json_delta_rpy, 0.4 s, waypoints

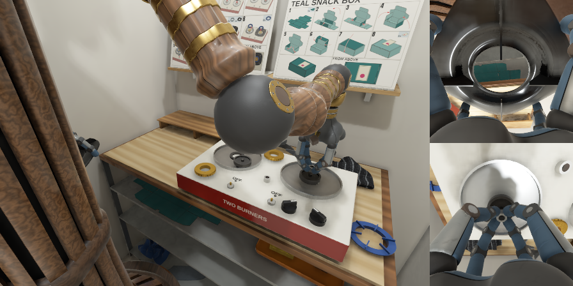R 259 -718 954, 0 1 -100, 95 31 0, 15, tips 0 -17 178, 18 0 178, 0 18 179, -17 0 179. L 218 165 945, 14 -10 -98, -17 98 -12, 195, tips 0 126 167, 127 0 167, 0 -127 167, -127 0 167. Base. Camera -374 -473 1362, 88 11 -47, 12 -99 -1

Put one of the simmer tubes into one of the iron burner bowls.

{"right": {"position": {"x": 0.3, "y": -1.3, "z": -8.3}, "grip": 0.00, "thumb": {"thumb_x": 0.0, "thumb_y": 8.0, "thumb_z": -4.4}, "index": {"index_x": -11.0, "index_y": 0.0, "index_z": -5.5}, "middle": {"middle_x": 0.1, "middle_y": -13.2, "middle_z": -6.5}, "ring": {"ring_x": 12.3, "ring_y": -0.1, "ring_z": -6.3}}, "left": {"position": {"x": 0.0, "y": -0.1, "z": 0.9}, "rotation": {"roll": 0.0, "pitch": -0.1, "yaw": 0.0}, "thumb": {"thumb_x": -6.0, "thumb_y": -42.0, "thumb_z": 11.0}, "index": {"index_x": -66.5, "index_y": -0.9, "index_z": 13.0}, "middle": {"middle_x": 0.9, "middle_y": 65.0, "middle_z": 13.0}, "ring": {"ring_x": 62.4, "ring_y": -1.2, "ring_z": 12.0}}, "base": {"forward": -0.1, "left": -0.2, "turn_left": 0.0}}
